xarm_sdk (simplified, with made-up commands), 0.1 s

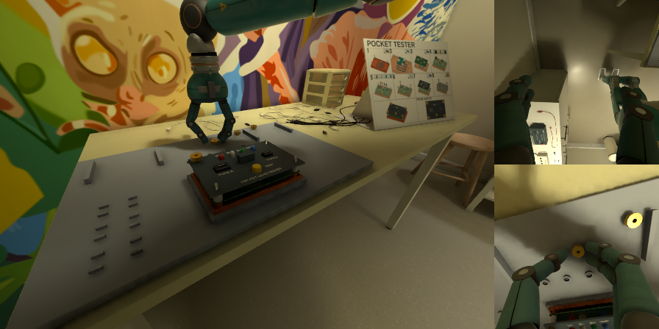R 582 -191 36, -1 0 -100, -17 -99 0, 26, tips 0 -22 145, 12 21 146, -12 21 147. L 338 506 386, 0 0 -100, 0 -100 0, 126, tips 0 75 145, 12 -74 147, -12 -74 147. Base. Head -31 31. Camera 175 -47 207, 73 -44 -51, -52 -86 0
right.set_servo_cartesian([582.5, -191.4, 36.5, 179.8, 0.3, -9.8])
right.set_gripper_position(176)
right.move_thumb(0.0, -22.2, 145.4)
right.move_index(11.5, 20.7, 146.4)
right.move_middle(-11.5, 21.2, 146.7)
left.set_servo_cartesian([337.8, 506.1, 386.1, -180.0, 0.0, 0.0])
left.set_gripper_position(850)
left.move_thumb(0.0, 75.1, 145.4)
left.move_index(11.5, -74.1, 146.5)
left.move_middle(-11.5, -74.1, 146.5)
base.move(0.0, 0.0, 0.0)
head.move(-31.2, 31.0)

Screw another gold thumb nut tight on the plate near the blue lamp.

right.set_servo_cartesian([582.5, -191.4, 31.5, 179.8, 0.3, -9.8])
right.set_gripper_position(177)
right.move_thumb(0.0, -22.3, 145.4)
right.move_index(11.5, 19.9, 146.6)
right.move_middle(-11.5, 21.3, 146.6)
left.set_servo_cartesian([337.7, 506.2, 386.3, -180.0, 0.0, 0.0])
base.move(0.0, -0.1, 0.0)
head.move(-31.0, 30.9)
